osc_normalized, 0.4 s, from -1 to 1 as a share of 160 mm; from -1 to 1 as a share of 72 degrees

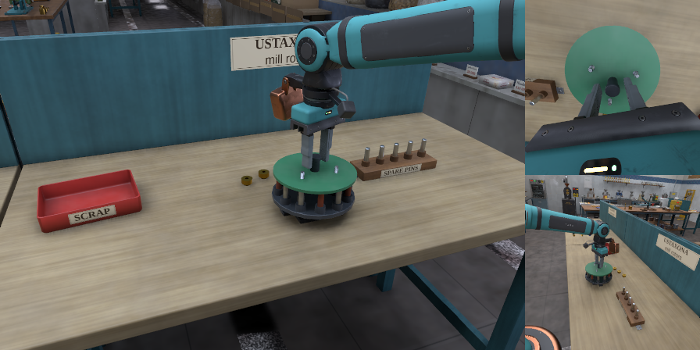R 596 -119 923, 0 0 -100, 22 98 0, 41. Base. Camera 225 545 1294, 53 -70 -48, -79 -61 0

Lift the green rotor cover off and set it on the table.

[0.000, 0.004, -0.003, 0.000, 0.000, 0.000, 0.99, 0.000, 0.000, 0.000]
